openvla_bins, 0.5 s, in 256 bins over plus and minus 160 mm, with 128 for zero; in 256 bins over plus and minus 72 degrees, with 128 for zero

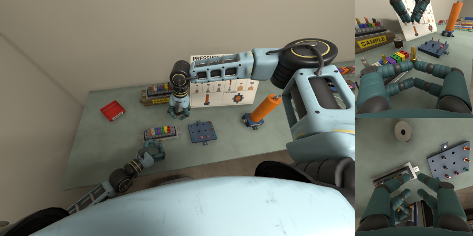R 8 -17 576, -2 60 80, 97 20 -12, 13, tips 19 -15 131, 19 15 131, -19 15 131, -19 -15 131. L -77 125 580, 63 -52 58, 76 55 -34, 0, tips 19 7 108, 19 -9 108, -19 -5 107, -19 6 107. Base. Head -11 58. Camera 623, 0 -53 -85

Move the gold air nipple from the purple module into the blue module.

85 181 101 113 143 163 29 128 128 128 128 128 128 128 128 128 128 128 128 128 128 128 128 128 128 0 128 128 128 128 128 128 128 128 128 128 128 128 128 128 128 128 128
